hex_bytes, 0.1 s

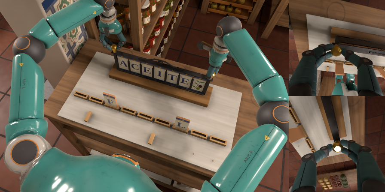R 245 739 530, 0 100 1, 53 -1 85, 17, tips 0 -18 145, 12 16 146, -12 18 146. L -148 740 681, 1 100 0, 97 -1 -24, 17, tips 0 18 145, 12 -16 146, -12 -17 146. Base. Camera 941, -2 86 50, 100 2 0

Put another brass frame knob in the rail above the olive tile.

8058018007F87F7A97FA28008008008008008008008008007F88018007FE7FEAA3FB2800800800800800800800800800800800800
